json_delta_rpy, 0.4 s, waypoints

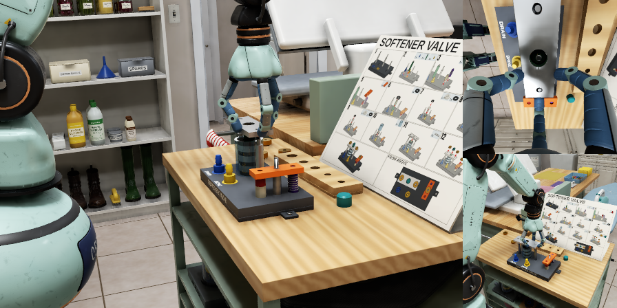R 388 51 127, 0 4 -100, 91 -41 -1, 50, tips 0 -35 146, 30 14 145, -27 14 145. Base. Camera 174 -890 340, 16 95 -26, 98 -19 -5

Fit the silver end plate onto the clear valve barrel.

{"arm": {"position": {"x": 0.4, "y": 0.0, "z": -8.8}, "rotation": {"roll": 0.1, "pitch": 0.0, "yaw": 0.0}, "grip": 0.25, "thumb": {"thumb_x": 0.0, "thumb_y": 21.3, "thumb_z": -7.2}, "index": {"index_x": -23.1, "index_y": -18.8, "index_z": -12.0}, "middle": {"middle_x": 17.0, "middle_y": -12.0, "middle_z": -7.2}}, "base": {"forward": -0.2, "left": 0.0, "turn_left": 0.0}}
